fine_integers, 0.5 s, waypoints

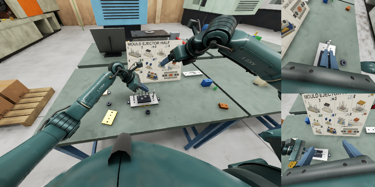R 509 -225 1127, 68 19 -71, 27 -96 0, 91. L 503 -106 965, -1 -70 -71, -100 1 0, 5. Base. Head -9 46. Camera 109 -12 1342, 69 -11 -71, -15 -99 0
50868,-22520,112691,-27887,-3746,-11433,9080,50307,-10615,96514,17593,-17688,7181,462,0,0,0,-1538,7953

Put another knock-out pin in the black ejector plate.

50867,-22516,112693,-27888,-3747,-11433,9080,50338,-10651,95404,17592,-17686,7185,0,-1,-19,0,-1534,7952
